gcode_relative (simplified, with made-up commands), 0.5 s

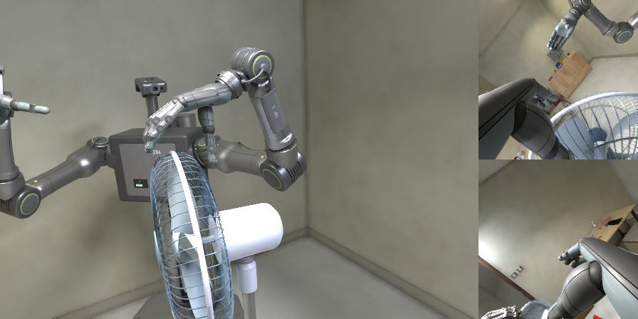R 705 50 1405, 6 98 -16, 100 -5 4, 114, tips 18 -13 147, 25 124 148, 5 125 149, -15 125 145, -33 123 122. L 650 414 1301, 35 -16 -92, -47 82 -32, 114, tips 18 13 147, 25 -124 148, 5 -125 149, -15 -125 145, -33 -123 122. Camera 1268 730 1460, -92 -28 -26, -27 96 -7

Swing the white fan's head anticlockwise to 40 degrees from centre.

T2 G91 G1 X8.2 Y-3.7 Z-23.0
